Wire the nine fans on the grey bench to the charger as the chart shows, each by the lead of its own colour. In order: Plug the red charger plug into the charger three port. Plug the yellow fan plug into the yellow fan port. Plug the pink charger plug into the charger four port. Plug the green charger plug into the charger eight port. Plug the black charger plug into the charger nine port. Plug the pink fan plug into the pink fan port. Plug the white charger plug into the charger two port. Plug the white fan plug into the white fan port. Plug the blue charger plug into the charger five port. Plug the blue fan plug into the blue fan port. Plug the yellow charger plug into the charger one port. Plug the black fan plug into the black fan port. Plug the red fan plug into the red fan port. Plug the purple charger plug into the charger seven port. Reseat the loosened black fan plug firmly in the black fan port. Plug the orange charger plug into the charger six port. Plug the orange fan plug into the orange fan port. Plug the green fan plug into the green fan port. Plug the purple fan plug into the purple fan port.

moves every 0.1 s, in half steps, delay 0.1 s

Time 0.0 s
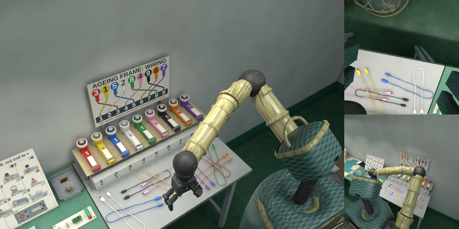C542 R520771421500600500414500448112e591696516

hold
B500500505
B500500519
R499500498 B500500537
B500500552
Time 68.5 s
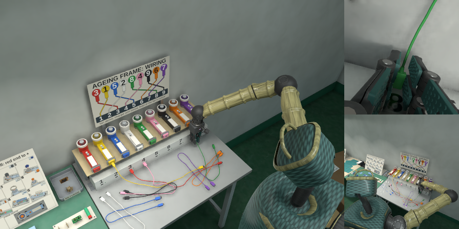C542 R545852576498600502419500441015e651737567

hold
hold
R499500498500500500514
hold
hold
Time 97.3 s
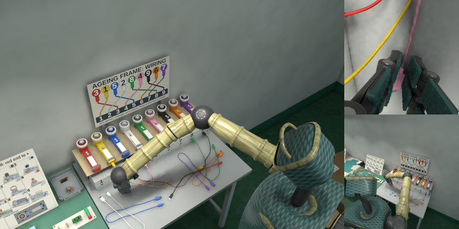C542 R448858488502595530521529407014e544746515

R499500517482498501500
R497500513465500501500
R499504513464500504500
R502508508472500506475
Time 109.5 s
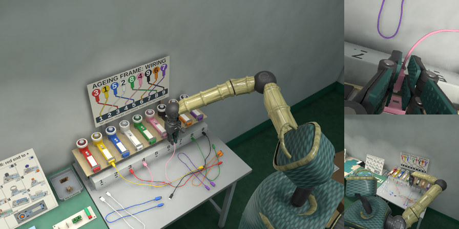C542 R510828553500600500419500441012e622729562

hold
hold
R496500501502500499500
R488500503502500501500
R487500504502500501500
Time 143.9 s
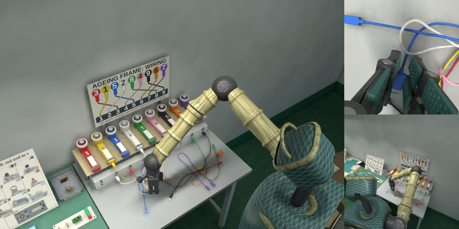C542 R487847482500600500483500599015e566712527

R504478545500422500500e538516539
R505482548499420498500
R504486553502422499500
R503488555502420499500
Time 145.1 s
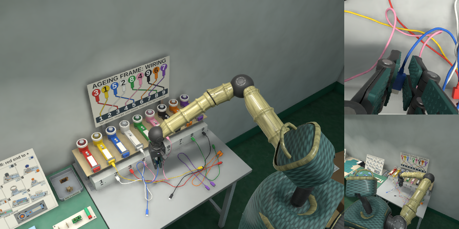C542 R490837520500600499412500453015e594728552

R507506577502470499500
R502528560502486499500
R502548537
R511558516500500500500
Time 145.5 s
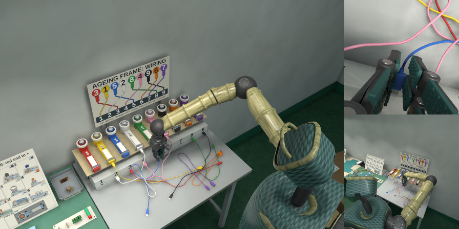C542 R491843533500600500419500441015e597734555

R519554503
R528538496
R528518496
R516504498
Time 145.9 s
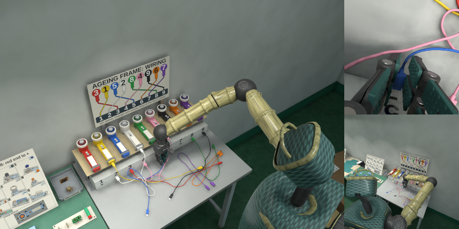C542 R495851533500600500419500441015e599738557

hold
hold
hold
hold
R494500502
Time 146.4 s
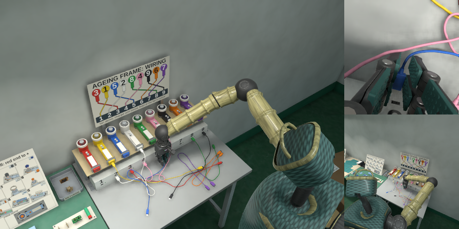C542 R497852533500600500419500441015e600738557

R488500503
R485500504502500499500
R487500506
R491500505
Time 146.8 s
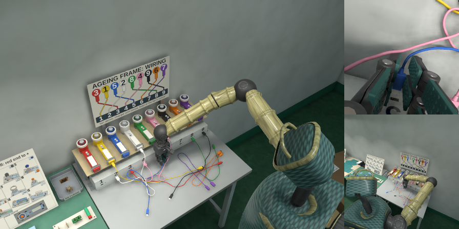C542 R494852534500600500419500441015e598738557

R493498504
R495500505
R495500505
R494500508
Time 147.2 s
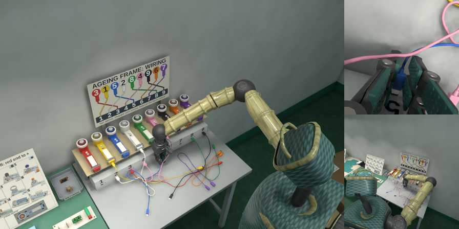C542 R493852535500600500419500441015e597738556

R493500510
hold
hold
hold
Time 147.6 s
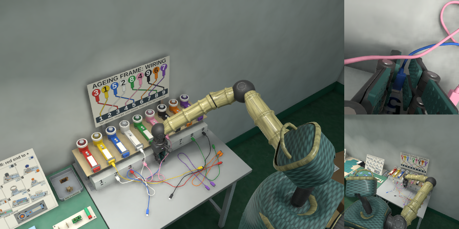C542 R492852536501600500419500441015e597739556

R493500510
R490500515
R490500515
R491502513503500503500
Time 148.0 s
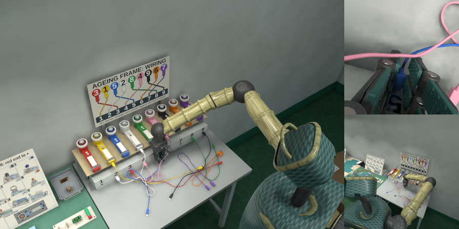C542 R491852537501600499419500441015e596739556

R491502511508500506500
R493504510510500507500
R494502508
R495500505502500501500
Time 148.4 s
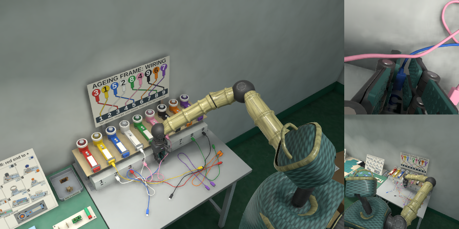C542 R491852537499600502419501441015e596739556

R499500502500500500500
R502500499498500501500
R501500498
hold
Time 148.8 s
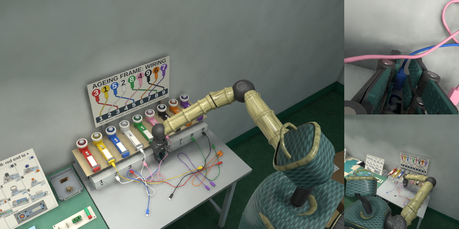C542 R491852537499600502419500441015e597739556

hold
R501500498500500500514
hold
hold
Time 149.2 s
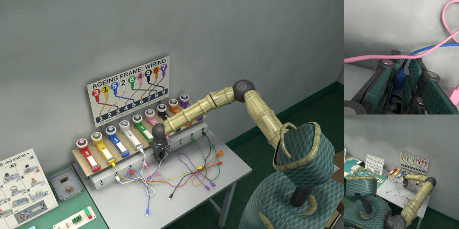C542 R492852537499600502419500441023e597738556

hold
R501492498
R503476495
R495468491
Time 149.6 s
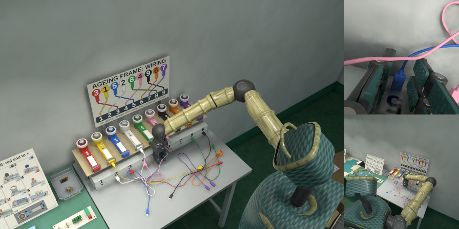C542 R492851537499600502419500441029e598737556

R480468489
R473464491
R480452495
R490444486
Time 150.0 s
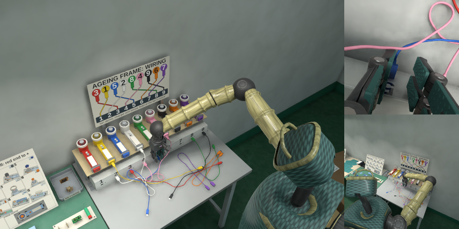C542 R488843535499600502419500441029e596733555

R495446468
R494464441499506498500
R491482415499514498500
R488492414500534500500e461470471
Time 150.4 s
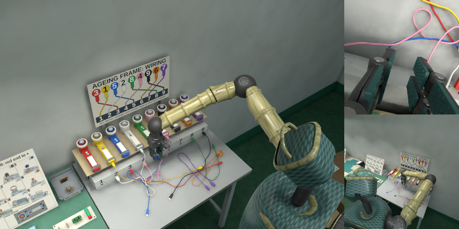C542 R487833528499600502418500442029e595728553

R494498433500560500500
R496498447500574500500
R494500456498578501500
R495500460498580501500
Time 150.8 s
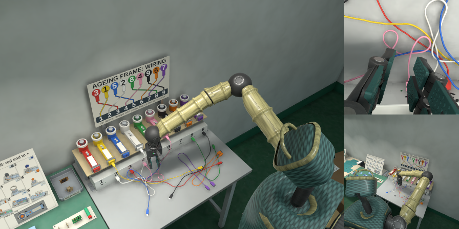C542 R485832512500600502402501479029e587722547

R496500457498580501500
R496498455498578501506
R496500457500578500500
R494498458500580500505e471466464
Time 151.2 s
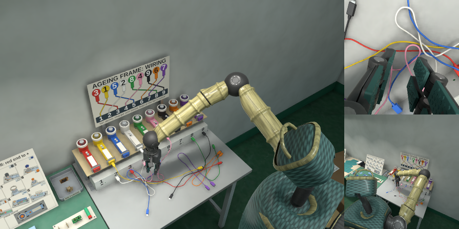C542 R484832501501600501411501546035e580715540

R494498456500580500500e473462462
R496498457501580502504
R496498457499578502500
R496500457498578501504
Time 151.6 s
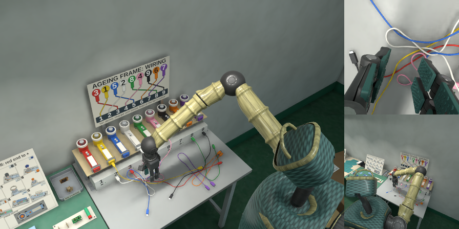C542 R483832493501600501447500585044e575709533

R494500458500580500500
R494500458500580500504e469462448
R494498456501578502500
R496500457501580502504
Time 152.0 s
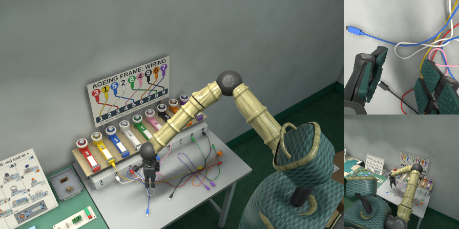C542 R482833484501600500505500600052e569702523

R496502457498580501500
R496504457498578501504e472464435
R494506458500578500500e467464426
R495510460500578500505
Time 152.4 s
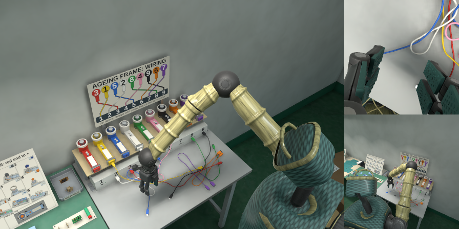C542 R482833474500600499562501579061e562694510

R496516462501580502500
R497524468501578502500
R498532469500576500500e469506455
R497542474500562500500e473530491
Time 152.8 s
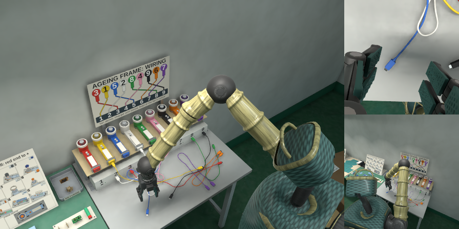C542 R481837466499600500596501529066e555689493

R498558484500540500500e469540494
R499558490500520500500
R498542492
R500524494
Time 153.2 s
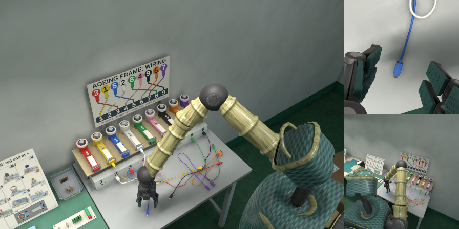C542 R480850462500600500600500495066e547697490

R502510499
hold
hold
hold
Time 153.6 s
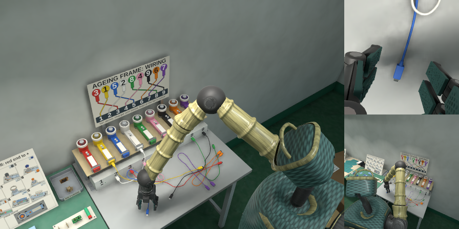C542 R480852461500600500600500495066e547698489

R500518500500498500460e496520514
R499534498e491538525
R499536498
R498526501
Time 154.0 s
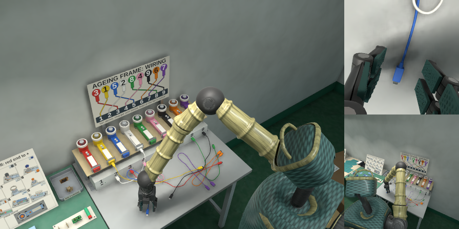C542 R480856461500600500600500496042e546702492

R501514498
hold
hold
R498500501500500500474
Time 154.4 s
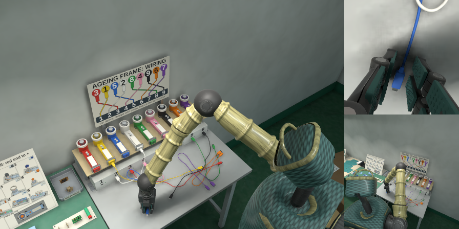C542 R480859461500600500600500496026e544705492

hold
R500498500
hold
hold
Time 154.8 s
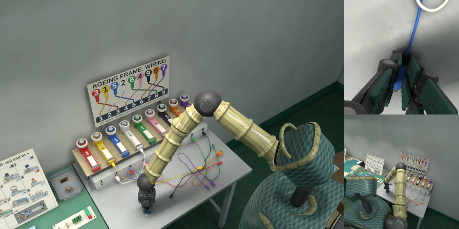C542 R480859461500600500600500496012e544705492

hold
R500484500
R500470500500496500500
R500462500500480500500
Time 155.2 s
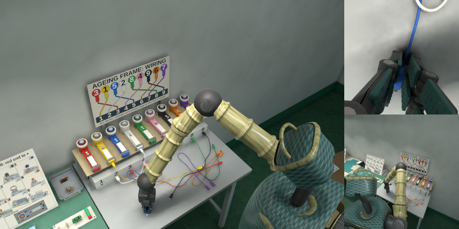C542 R480858461500600500600500496012e545704493

R501464498500460500500
R500470500499440498500
R499476502499426498500
R499482504500422500500
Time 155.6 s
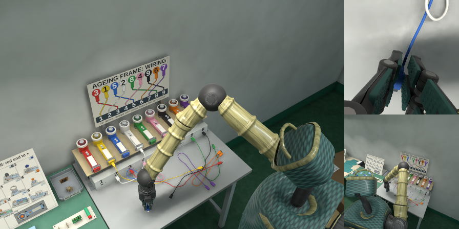C542 R480850461500600500597500525012e549702499

R499482504500420500500e518518543
R499484502500420500500
R497484503500420500500
R497486505500422500500
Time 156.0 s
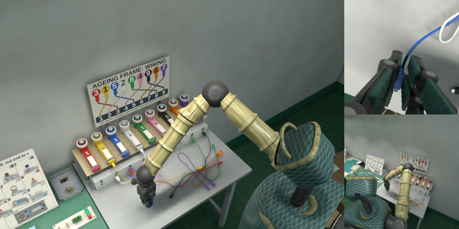C542 R479845462500600500559500581012e555708512

R498486507500420500500
R498486507500420500500
R498486507499420498500
R496486509502420499500
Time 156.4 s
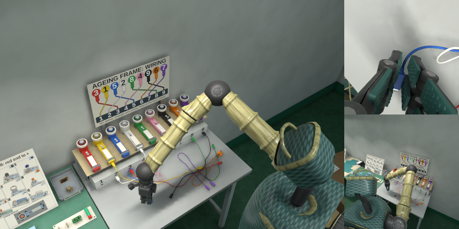C542 R479842464500600500501500600012e559714520

R496486509502420499500e512516522
R496484509500420500500e512516522
R495484512500420500500
R493484519500420500500
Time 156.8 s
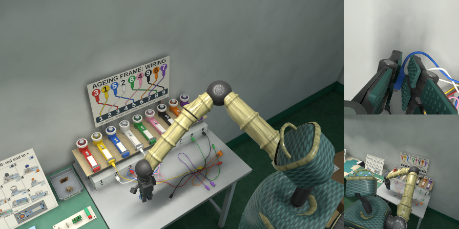C542 R478839466500600500449500586012e561717524

R491484521499422498500
R489480526500420500500
R488482530500420500500
R487482535502420499500
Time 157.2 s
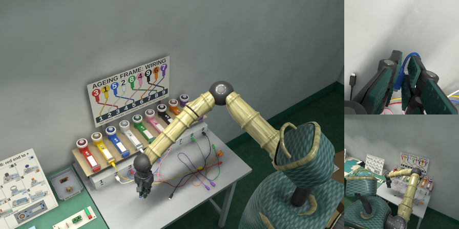C542 R476835470500600500409500541012e564722530

R485484535502422499500
R484486538500422500500
R480484547500424500500
R472476570500434500500
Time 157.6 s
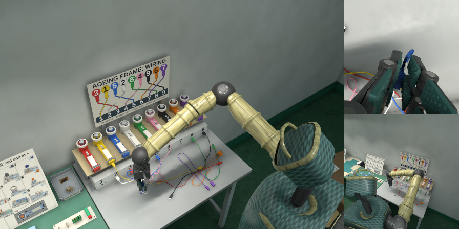C542 R473832478500600500402500482012e568727535

R463472589500448500500
R457474599501462502500
R457482597502472501500
R459494584502488501500
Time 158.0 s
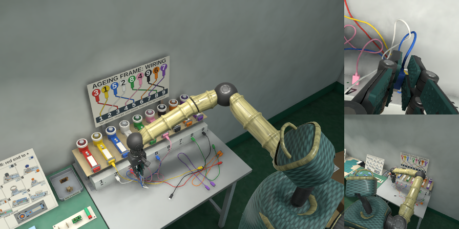C542 R464826500500600499419499442012e571732540

R465508568502504501500
R473514545
R482514526
R491510511
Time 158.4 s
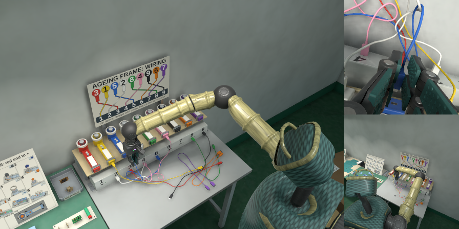C542 R457827512500600500419500441012e570736539

hold
hold
hold
hold
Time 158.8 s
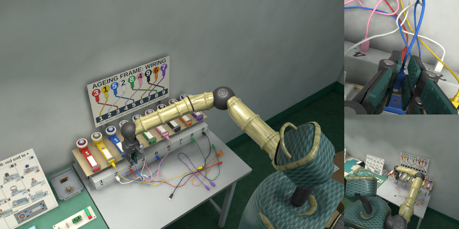C542 R456828514499600501419500441012e569737539

R494500502
R488500503499500498500
R487500504
R487498506502500499500
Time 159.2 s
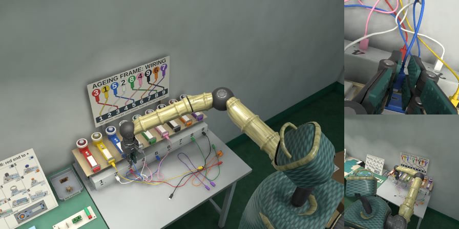C542 R454828515500600500419500441012e568737538

R491498507
R493498506
R495500505
R495500505
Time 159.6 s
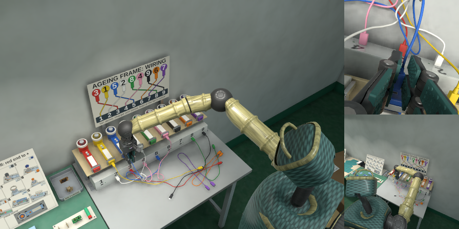C542 R452828516500600501419501441012e566738537

R494500508
R493498510
hold
hold
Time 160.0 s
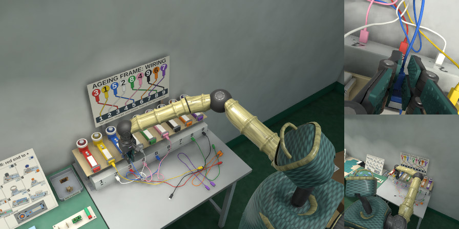C542 R452828517501600500419501441012e565739537

hold
R494500508
R491500511
R491500511
R491500511503500503500
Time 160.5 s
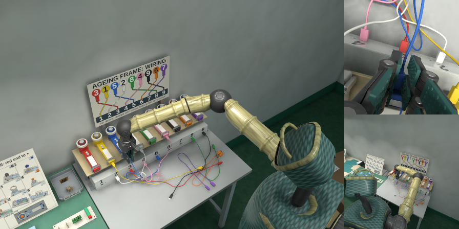C542 R451828518501600500419501441012e565739536

R491502511508500506500
R493502510511500509500
R494502508506500507500
R495500505
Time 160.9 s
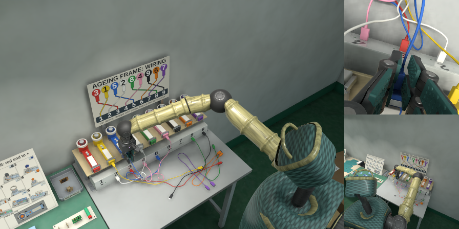C542 R451828518499600503419501441012e565738536

R498498501500500500500
R501498498
R501498498500500500500
hold
